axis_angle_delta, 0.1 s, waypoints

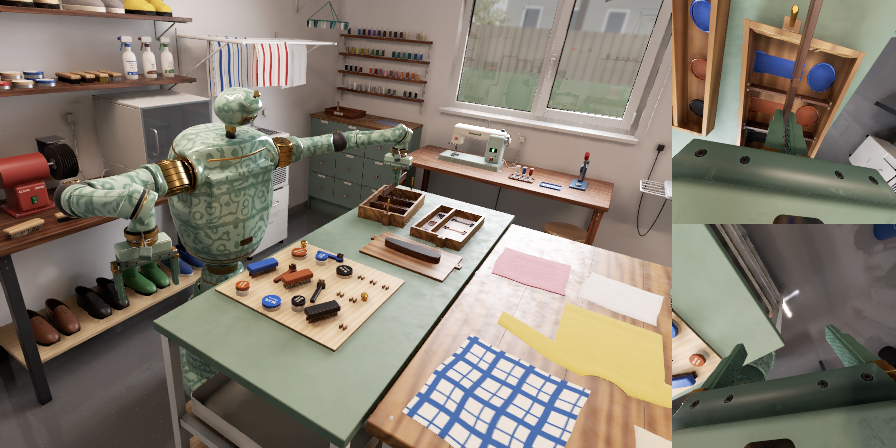R 432 -527 174, 1 0 -100, -21 -98 0, 110. L 406 626 154, 1 0 -100, -98 -22 -1, 5. Base. Camera 1270 -939 757, -54 73 -42, 78 62 7

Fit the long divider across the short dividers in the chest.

right position: 0.0 0.0 0.0; rotation: -0.38 0.64 0.67 0.6
left position: -3.4 3.1 -2.0; rotation: 0.01 0.41 0.91 0.4; gripper: 0.0
base: 0.0 0.0 0.0
